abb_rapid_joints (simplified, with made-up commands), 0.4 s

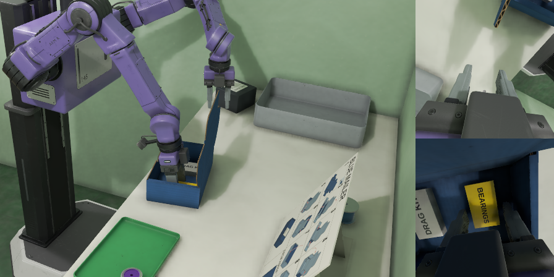R joints 138 -1 7 107 0 -23 4, 525 -188 789, 20 5 -98, 22 -98 0, 62. L joints 120 31 62 96 -41 -91 17, 519 114 916, 5 1 -100, -92 -39 -5, 44. Torso joints 648. Base. Camera 1028 -1306 1670, -30 81 -51, 92 39 7
T_ROB_R: MoveAbsJ [138.4,-1.5,6.9,106.7,-0.1,-23.1,4.1], v10, fine, tool0;
T_ROB_R: g_MoveTo 61.9;
T_ROB_L: MoveAbsJ [120.3,30.7,62.4,96.2,-40.8,-90.9,16.8], v10, fine, tool0;
T_ROB_L: g_MoveTo 44.5;
Set_torso [648.5];
Set_base [0.0,0.0,0.0];

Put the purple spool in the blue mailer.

T_ROB_R: MoveAbsJ [144.3,-0.6,7.4,108.0,1.4,-28.5,5.5], v60, fine, tool0;
T_ROB_L: MoveAbsJ [120.4,30.8,62.4,96.3,-40.8,-90.9,16.8], v10, fine, tool0;
